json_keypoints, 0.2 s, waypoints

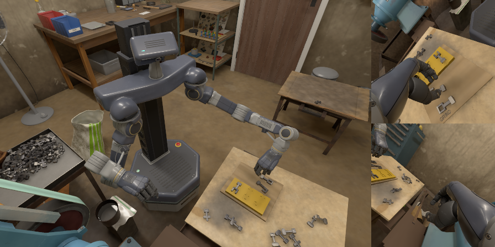R 386 -302 712, 42 21 -88, 79 40 47, 10, tips 15 29 124, 15 65 126, 7 44 74, -10 40 66, -21 40 59. L 560 227 554, 0 6 -100, 7 100 5, 24, tips 15 -27 125, 23 -66 125, 6 -67 125, -10 -41 66, -21 -39 60. Base. Camera 763 -443 1424, -57 48 -67, 66 75 -2
{"right": {"points": [335.6, -327.1, 818.0, 374.1, -307.8, 705.0, 398.0, -295.8, 719.2], "thumb": [14.8, 28.7, 124.3], "index": [15.3, 64.5, 125.7], "middle": [6.6, 43.5, 73.9], "ring": [-9.6, 40.2, 65.7], "little": [-21.3, 39.6, 58.9]}, "left": {"points": [560.0, 220.6, 673.6, 561.8, 249.1, 555.0, 558.5, 205.2, 552.6], "thumb": [15.0, -27.3, 124.6], "index": [23.4, -66.1, 125.2], "middle": [6.3, -66.8, 125.5], "ring": [-10.0, -40.6, 66.2], "little": [-21.0, -39.1, 59.7]}, "base": [0.0, 0.0, 0.000]}

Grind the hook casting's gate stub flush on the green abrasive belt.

{"right": {"points": [335.7, -327.2, 818.0, 374.1, -308.0, 704.9, 398.2, -295.9, 719.2], "thumb": [14.9, 29.3, 124.3], "index": [15.2, 64.8, 125.8], "middle": [6.6, 43.7, 73.2], "little": [-21.1, 39.6, 59.1]}, "left": {"points": [574.2, 221.0, 661.1, 576.0, 249.6, 542.5, 572.7, 205.4, 540.1], "thumb": [15.0, -27.0, 124.6], "index": [23.4, -66.7, 125.2], "middle": [6.3, -66.7, 125.5], "ring": [-10.1, -40.8, 66.1], "little": [-20.6, -39.1, 59.3]}, "base": [0.0, 0.0, -0.001]}
